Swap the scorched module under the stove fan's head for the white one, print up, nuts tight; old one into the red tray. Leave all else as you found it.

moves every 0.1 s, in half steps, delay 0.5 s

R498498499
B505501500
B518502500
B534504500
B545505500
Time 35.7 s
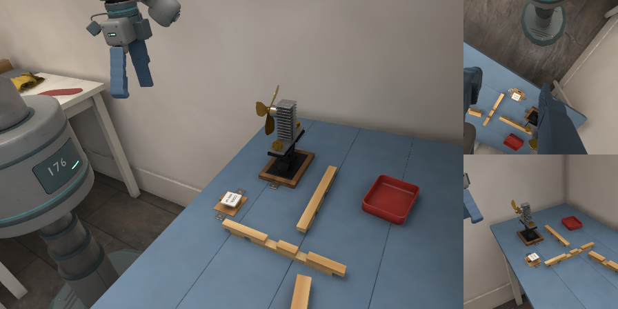C535 R438567420500600500525500597090e366440421

B548505500
B543504500
B530503499
hold
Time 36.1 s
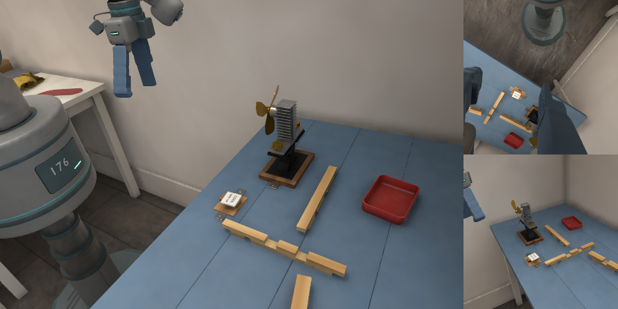C535 R441567420500600500525500597090e370440421

hold
hold
hold
hold
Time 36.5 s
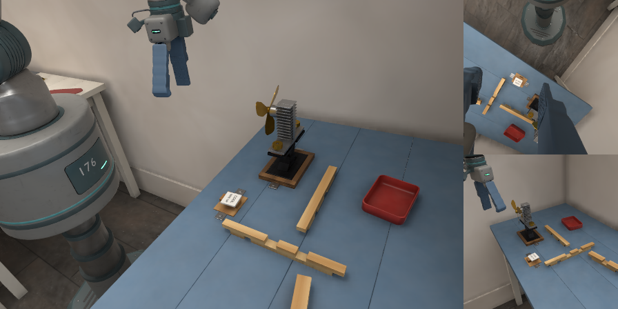C535 R462568416499600500525500597090e388440418

R502500499
hold
hold
hold
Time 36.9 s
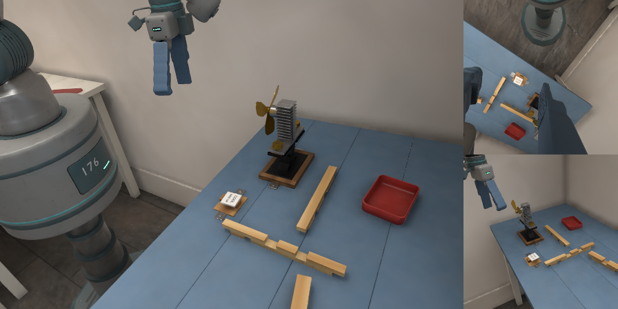C535 R461567416500600500525500597090e390440417

hold
R515504488502510499460
R534510474506522498460
R559518457510536497460
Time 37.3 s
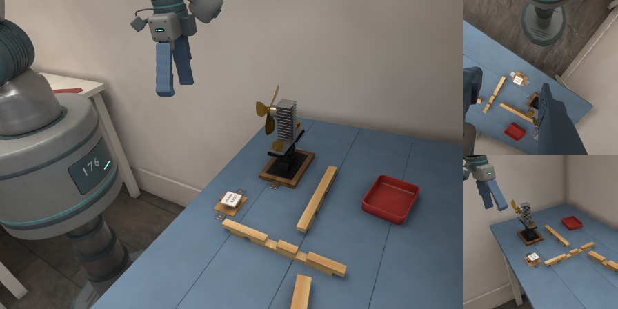C535 R462567416499600500525500597090e391440417

R578524446511544495471
R592528448513546494500
R601532458512546492500
R606536478512542492500
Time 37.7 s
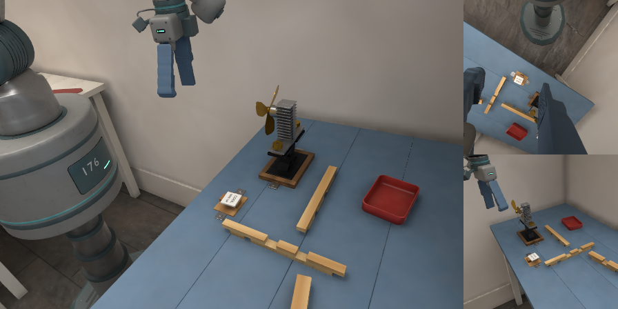C535 R464568415500600501530499596079e392441417

R609538495512536491500
R606538509512530491500
R596534518512524491500
R573526517511518493500
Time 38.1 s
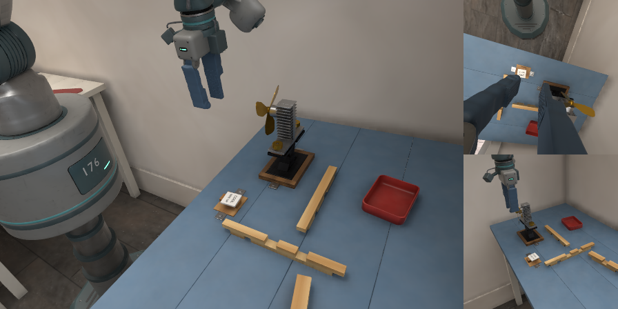C535 R482574405504599510557490581038e406447411

R549516514507512494500
R525506508503506495500
hold
hold
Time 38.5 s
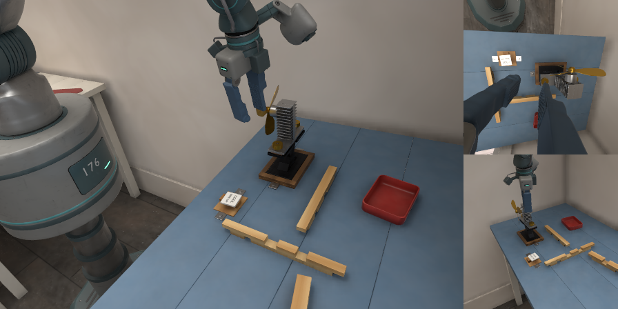C535 R505582404511598517575481563038e422458406

hold
hold
hold
hold
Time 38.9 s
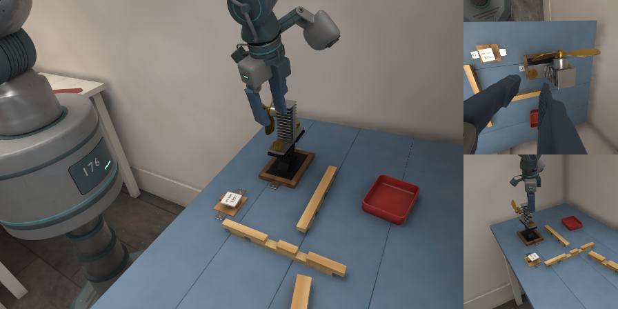C535 R514586406515597520579476556038e430465405

R496496501
R496494499
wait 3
R499514504500500500497
R501532510
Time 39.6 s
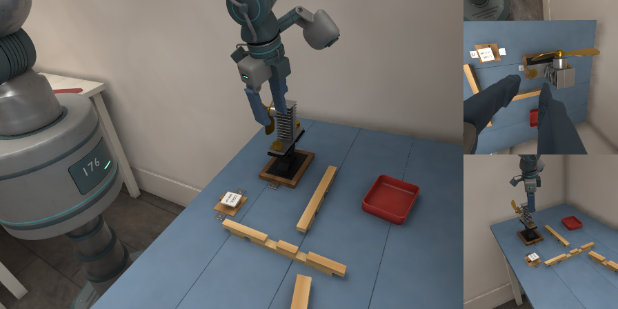C535 R514586406516597520579476556038e430465405

R504552515500498500500
R507564517
R504570514500498500500
R500564506
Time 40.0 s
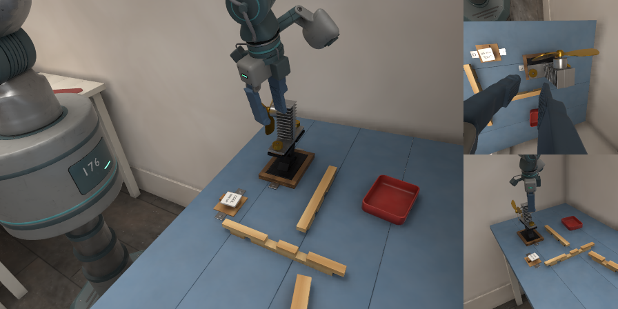C535 R514586406516597520579476556038e429464405

R496550501
R496536499
R498524499
R495518497
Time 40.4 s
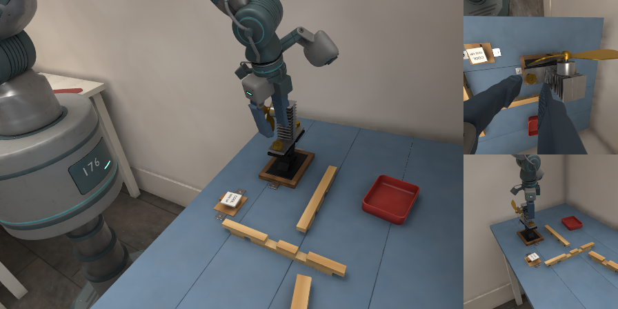C535 R515598409515597520578476557035e435470406

R496510499
hold
hold
R496498499500500500475
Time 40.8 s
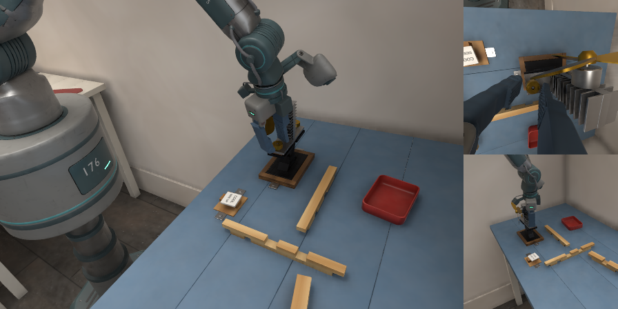C535 R515608409515597520578476557035e440476405

hold
hold
hold
hold
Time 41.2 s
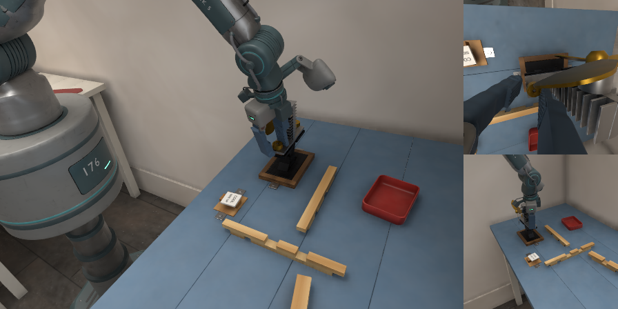C535 R515610410516597520578475557035e441478405

R498498499
hold
hold
R494498502498466501500
R491498505498432501500
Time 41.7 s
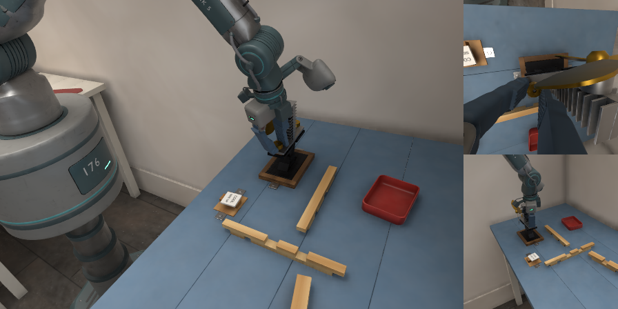C535 R515610409516597520578475557023e441478405

R487498506497406497500
R485498504498390492500
R484498502497382490500
R484498500500382492500
R482498496500380494500
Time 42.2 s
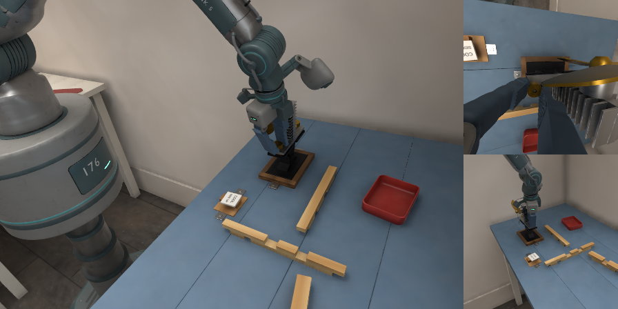C535 R515610410512597522568476569022e442478405

R484500494501380498500
R485500492500380500500
R487500489500382500500
R491500488500396500500
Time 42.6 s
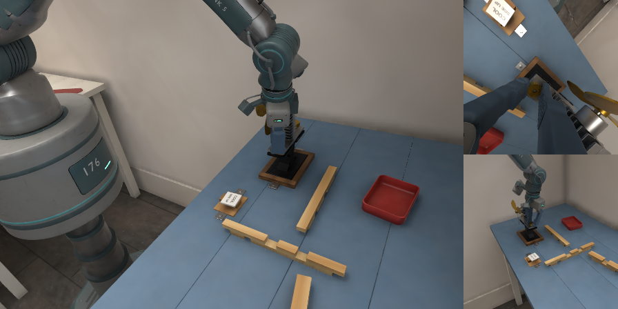C535 R512610411498597524497476597022e444482404

R493500489500416500512
R494500493500452500500
hold
hold
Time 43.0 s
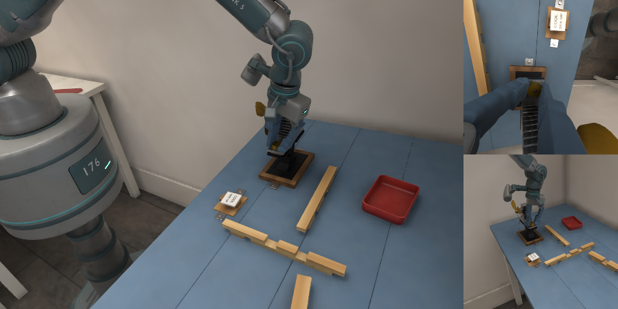C535 R510610409481597515423476559022e447487407

hold
R498498499500500500500
R498496499
R494490500
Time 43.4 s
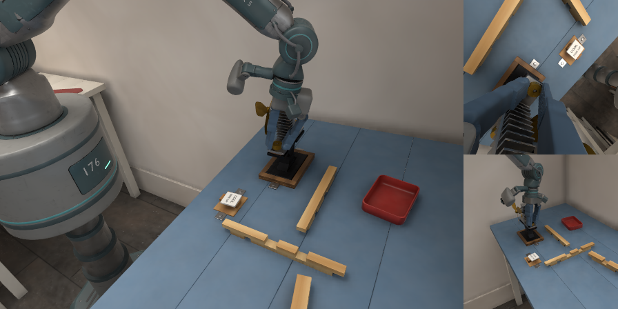C535 R509610408476597504404476514028e449489410

R492484500
R492480500
R496482501
R498488501
R498492501
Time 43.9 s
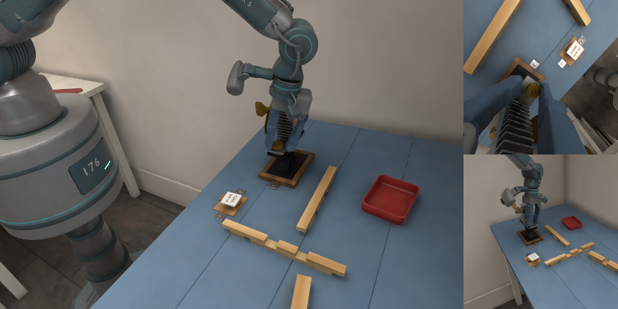C535 R509610408476597504404476514034e449489410

hold
R498496499
R498498499
hold
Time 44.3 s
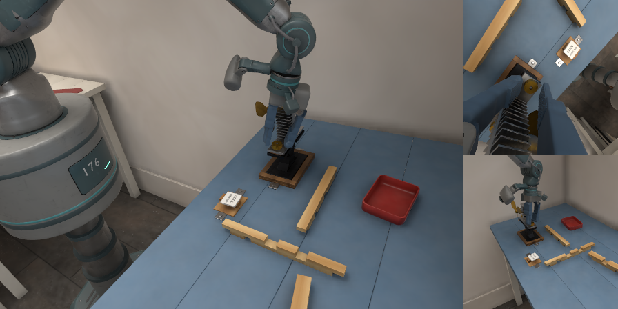C535 R508607408476597504404476514034e448487410

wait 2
R501500502500516500500
R503502505500536500500
R505502509500568500500
R505498511500596500500
R507496511500610500500
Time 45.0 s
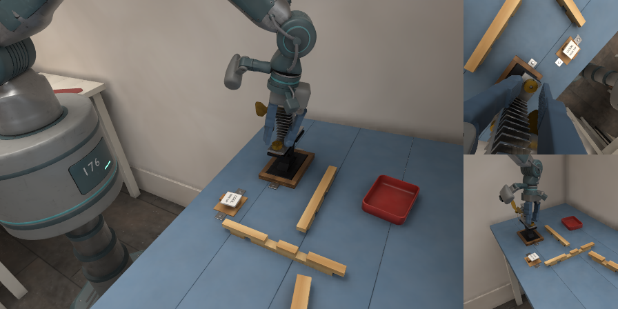C535 R508607408476597504404476514034e447486410

R508496508501614498500
R512496505500612500500
R513496503501612502500
R515498500501612504500
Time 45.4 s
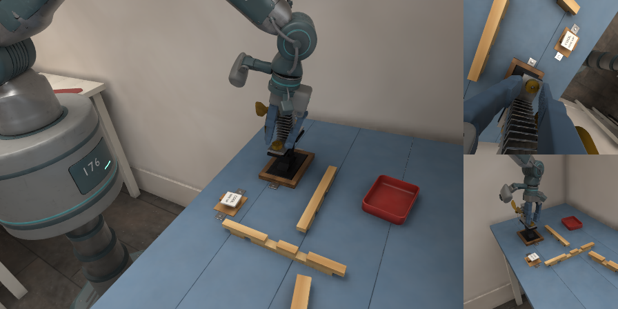C535 R509607409478597510411476539034e448487409

R512498497502610506500
R511502495503610505500
R511506493503606505500
R506510490503580503500
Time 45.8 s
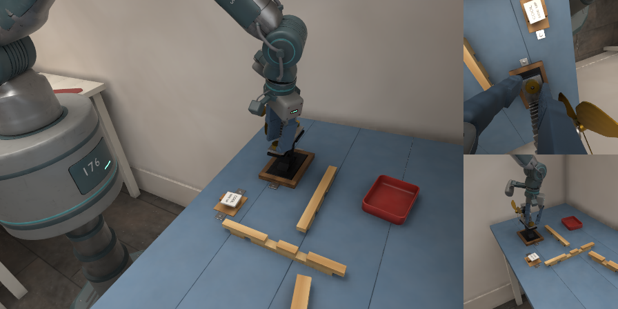C535 R511607411491597522468476592034e445483405

R500512492500550500476
R498506494499524498500
hold
hold
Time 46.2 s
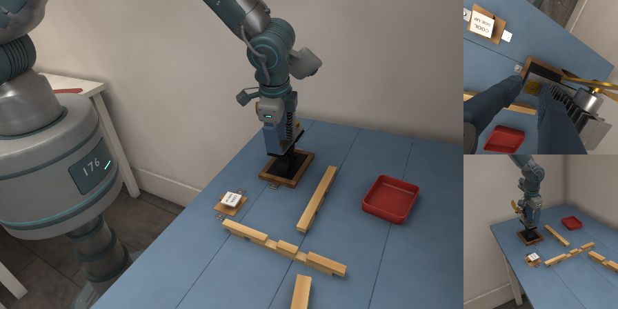C535 R514608411507597524547475585034e442479405

hold
R498498501
R498498501498494501500
R495498503498468501500
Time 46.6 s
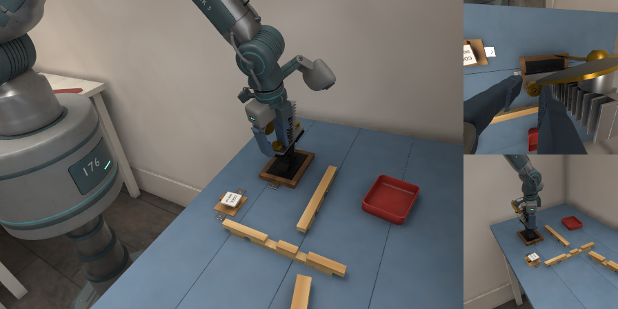C535 R515610409515597520578475558032e441478405

R491498506498436499500
R489498507499408496500
R485498506498390492500
R485498504497384490500
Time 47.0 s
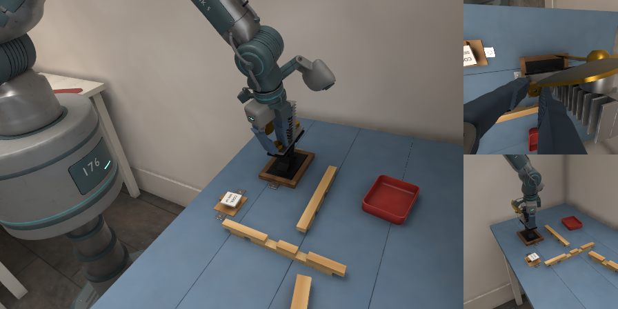C535 R515610409516597521578475558022e441478405

R484498502500382492500
R483498498501382496500
R482498496501380498500
R485500492501380498500
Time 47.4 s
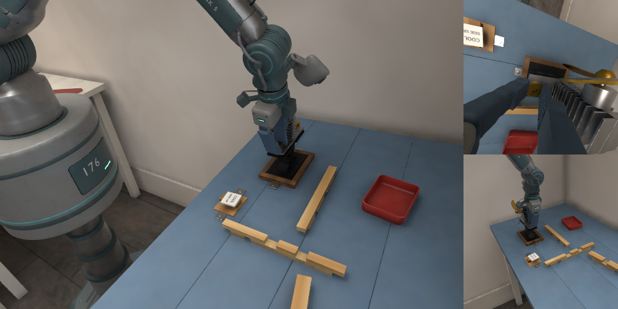C535 R514610410507597524547476585022e443480404

R487500491500382500500
R489500491500398500500
R493500489500418500512
R496500493500452500500
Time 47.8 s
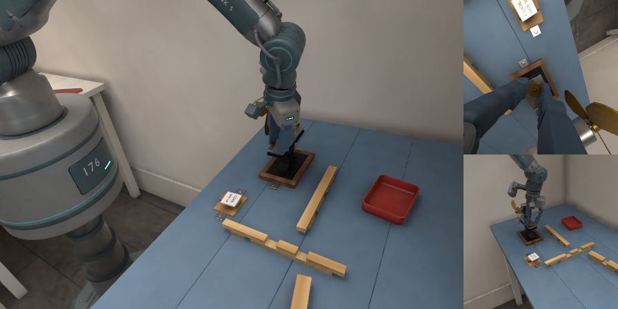C535 R511610411491597522465476591022e446485405

R497500497500482500500
hold
R500498500500504500500
R497492503499518498500
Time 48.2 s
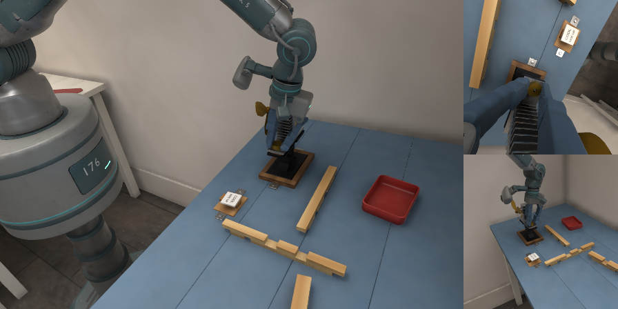C535 R509610409478597509409476535022e449489409

R495484505499536498500
R498482509500568500500
R505484509502596499500
R508490508502612499500
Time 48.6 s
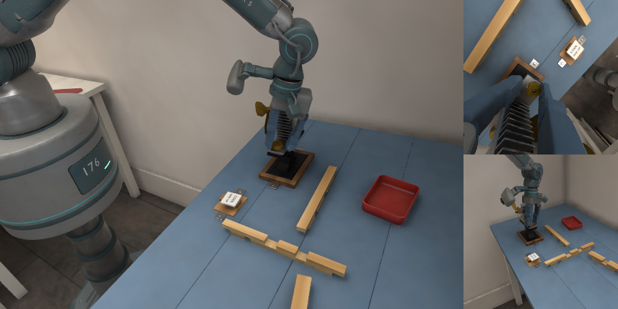C535 R509610408476597504404476514034e449490410

R508494508502614499500
R512496505500612500500
R511496503501612502500
R513496501502612506500
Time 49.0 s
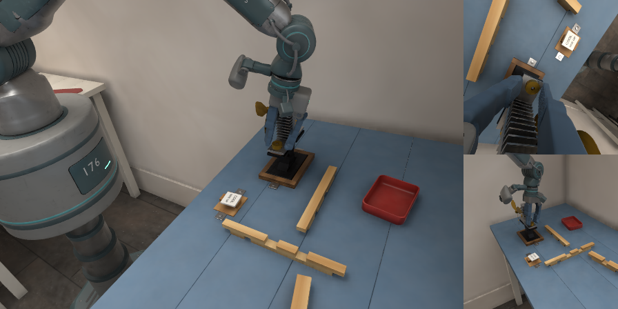C535 R509608409478597509411476539034e448487409

R514498496502610508500
R515502494502610506500
R511506493503606503500
R504510493502580501500
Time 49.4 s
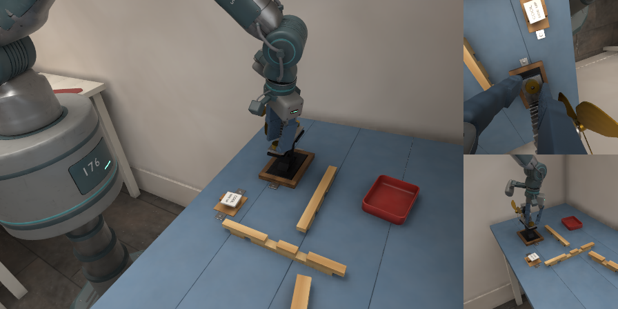C535 R511607411492597523468476592034e445483405

R498512492500550500476
R498506494500524500500
R498500499
hold
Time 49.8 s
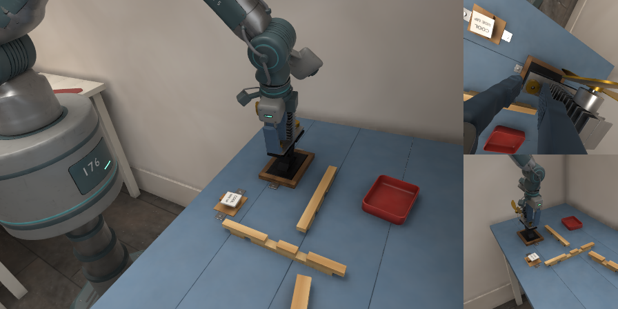C535 R514608411507597524547476585034e442479405

hold
hold
R498498501498494501500
R497498503498468499500
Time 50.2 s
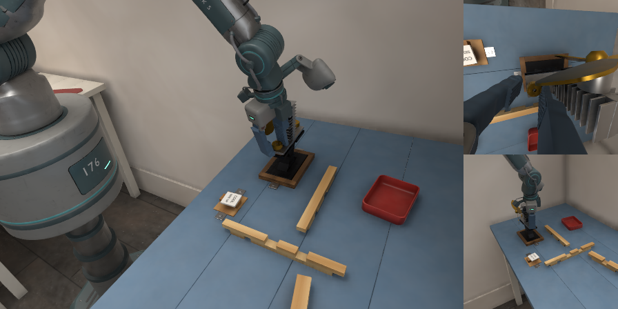C535 R515610409515597520578476558033e441478405

R493498506499436498500
R489498507499408496500
R487498506496390493500
R485498504497382490500
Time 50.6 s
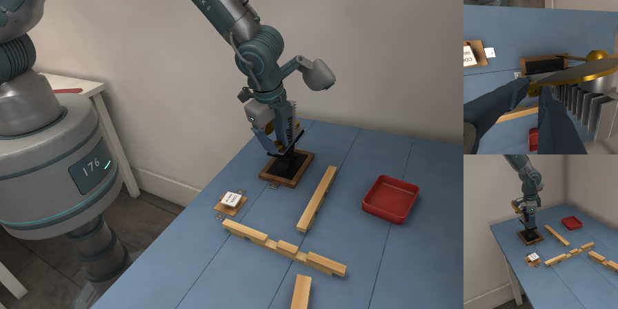C535 R515610409515597521578475557022e441478405

R484498502499382490500
R483500498500382494500
R484500496501380498500
R486500493500380500500
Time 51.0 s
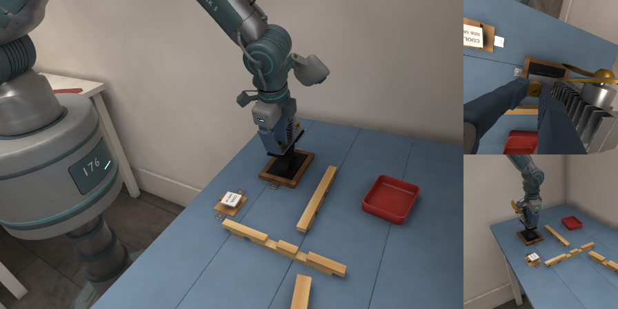C535 R514610410507597524548476584022e443480404

R487500491500382500500
R489500491500396500500
R494500491500416500512
R497500495500452500500
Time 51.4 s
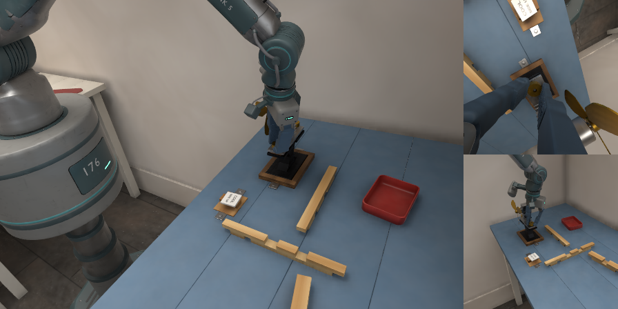C535 R511610411492597522465476591022e445484405

R497500497
R499500498500498500500
R498498499500504500500
R496492501499516498500
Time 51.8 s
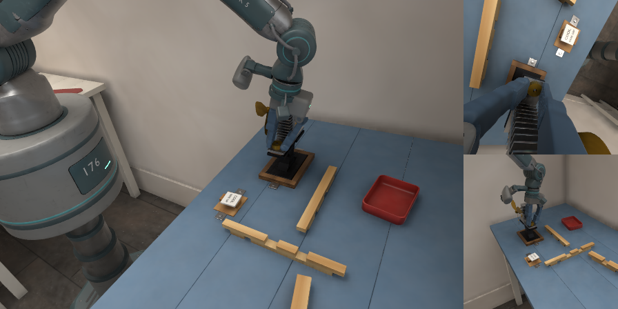C535 R509610409478597509409476535022e448489409

R495486505499536498500
R498482509500568500500
R505484509500598500500
R508490508502612499500
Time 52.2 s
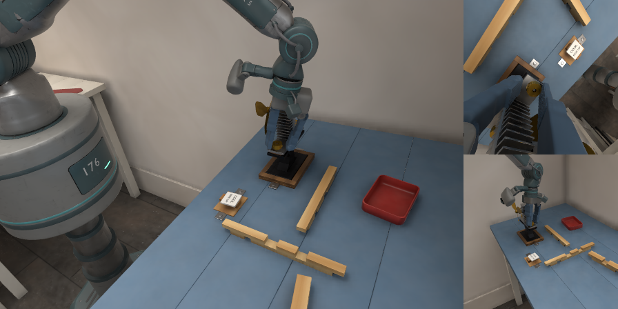C535 R509610408476597504404476514034e449489410

R509494510502612499500
R512496505500612500500
R511498503501612502500
R513496501501612504500
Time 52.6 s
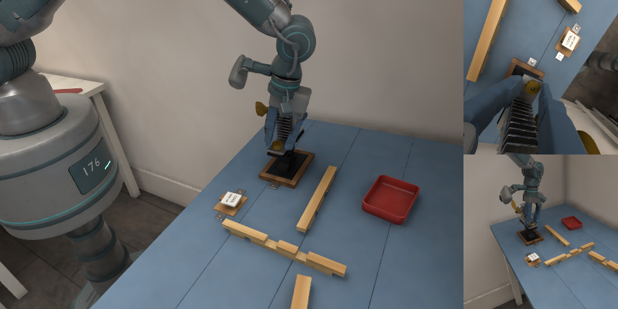C535 R509608409478597509411476539034e448487409

R514496496502610508500
R513502494504610507500
R510508491503606505500
R504510491501580502500
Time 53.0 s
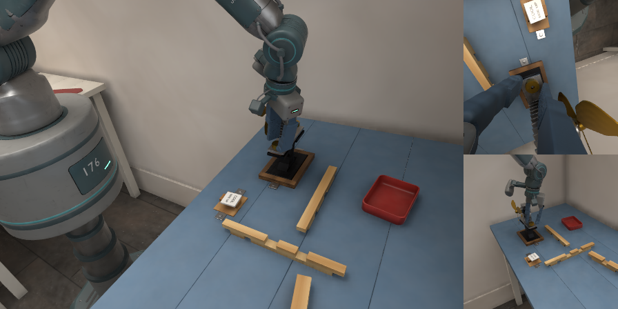C535 R511607411492597522468476592034e445483406

R500510494500550500476
R499506496499524498500
R498502499
hold
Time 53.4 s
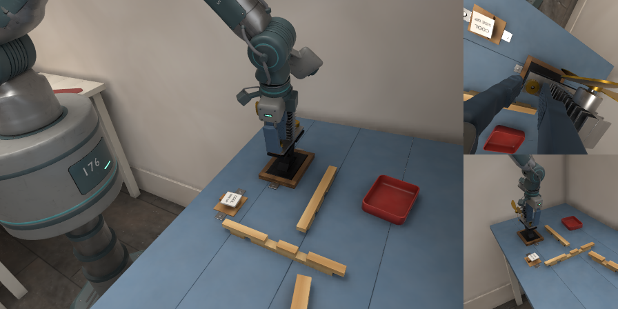C535 R514608411507597524547476585034e442479405

hold
hold
R495498503500468500500
R491498506498432501500
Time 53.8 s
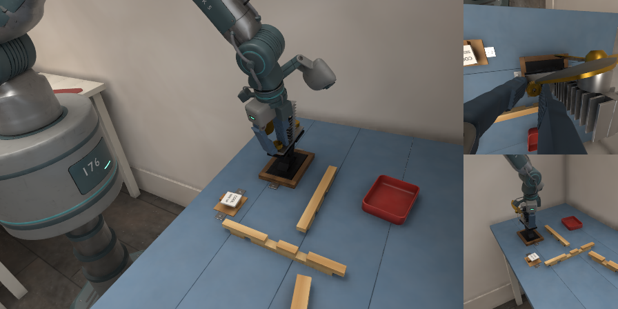C535 R515610409515597520578476558023e441478405

R489498507497406497500
R485498506496390493500
R485498504497384490500
R484498502500382492500
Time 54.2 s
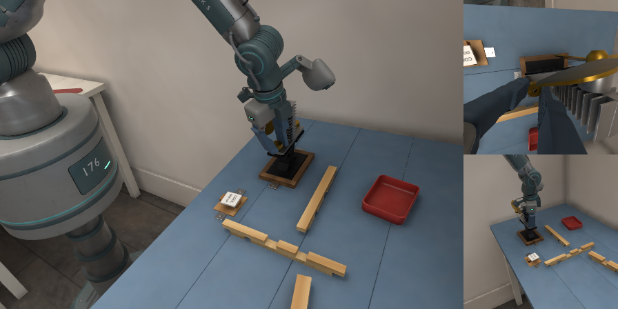C535 R515610409515597521577475559022e441478405

R483500498501382496500
R482500496501380498500
R483500492502380499500
R487500491500382500500
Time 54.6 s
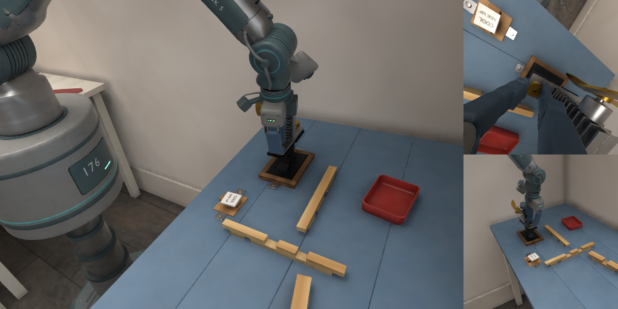C535 R513610411501597524518476596022e443481404

R489500491500396500500
R494500491500416500512
R496500493500452500500
R497500497
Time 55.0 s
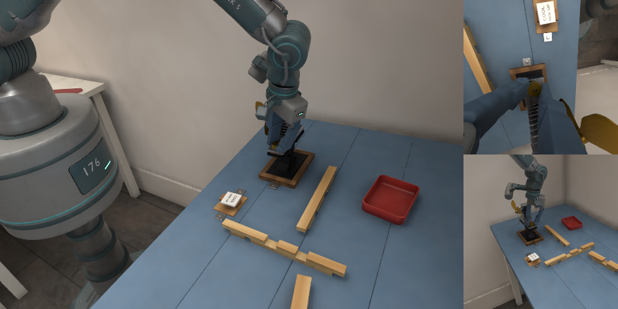C535 R510610410485597518437476574022e447486406

hold
R500498500500504500500
R497492503500516500500
R495486505499536498500
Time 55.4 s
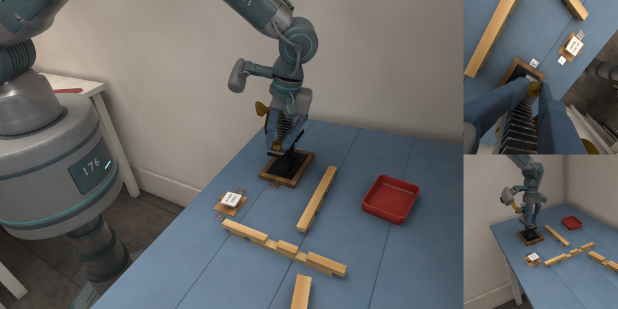C535 R509610408476597504404476517025e449489410

R498482509499568498500
R503484510502596499500
R508490508502610499500
R510494508502614499500
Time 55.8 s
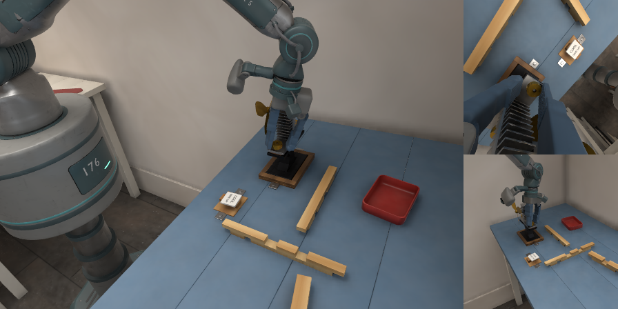C535 R509610408476597504404475516034e449489410

R512494505500614500500
R511496503501612502500
R513498501501610504500
R514498496502610508500
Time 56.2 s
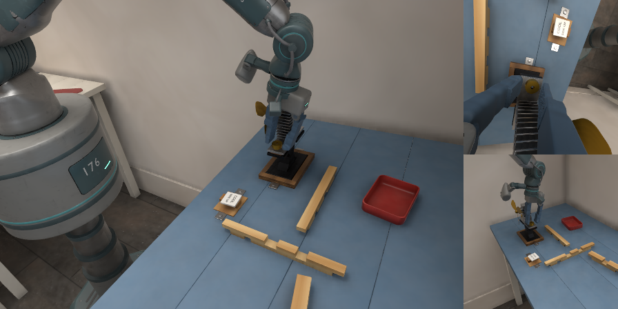C535 R509607410482597516427476564034e447486408

R513502494504610507500
R510506491503606503500
R504510491501580502500
R500510494500550500476
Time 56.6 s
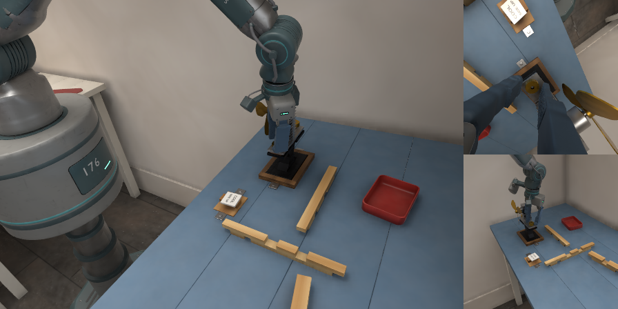C535 R512607411498597524498476597034e444481405

R499506496500524500500
hold
hold
R498498501499500498500
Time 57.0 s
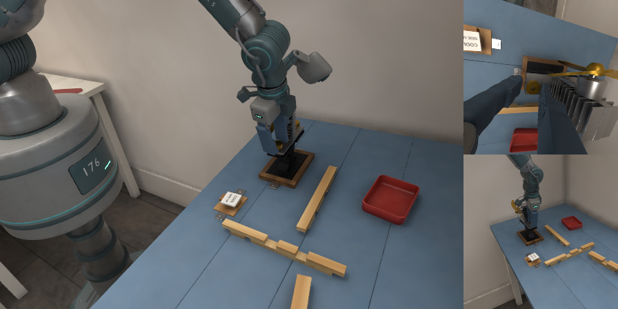C535 R515608410512597522568476569034e441478405

hold
R498498501500494500500
R495498503500466500500
R493498506499436498500
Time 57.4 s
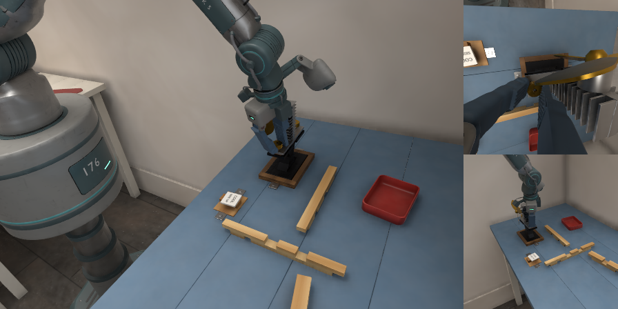C535 R515610409515597520578476557022e441478405

R489498507497408497500
R487498506496390493500
R485498504497384490500
R484498502499382490500
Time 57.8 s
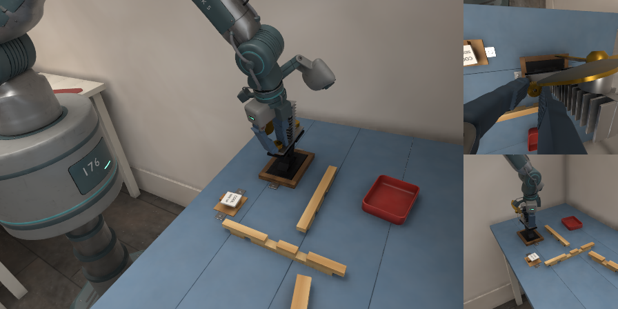C535 R515610409515597521576476561022e441478405

R483498498500380494500
R484498496501380498500
R486500493500380500500
R487500491500382500500
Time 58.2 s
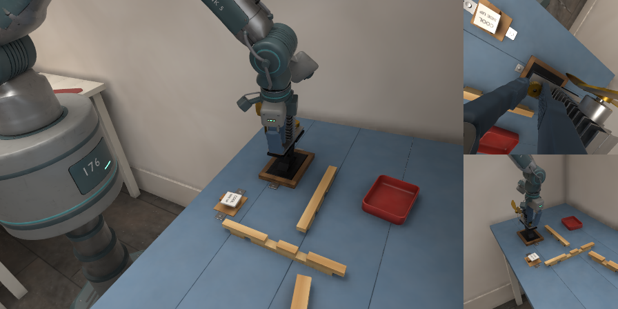C535 R513610411501597524518476595022e443481404

R489500491500396500500
R494500491500418500512
R497500495500452500500
R497500497
